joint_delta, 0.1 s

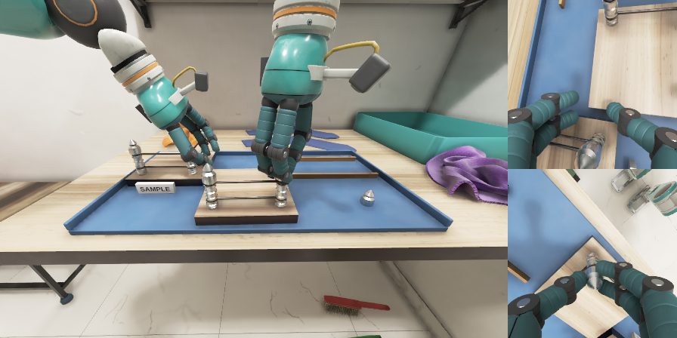R joints 100 48 -72 116 -93 87 130, 406 -47 94, 0 3 -100, -76 65 2, 8, tips 0 -14 145, 12 12 146, -12 12 146. L joints 86 65 -69 113 -103 54 -110, 514 88 71, 26 -43 -87, -97 -7 -25, 29, tips 0 24 145, 12 -22 147, -12 -22 147. Torso joints 422. Base. Head -1 28. Camera 193 -1 203, 89 -1 -46, -1 -100 0

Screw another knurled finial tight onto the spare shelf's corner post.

R498501504511489503783492t500512495i500493497m500490496 L502501501502501501501500t500500501i500500500m500499500 T499 B500500500 E500499
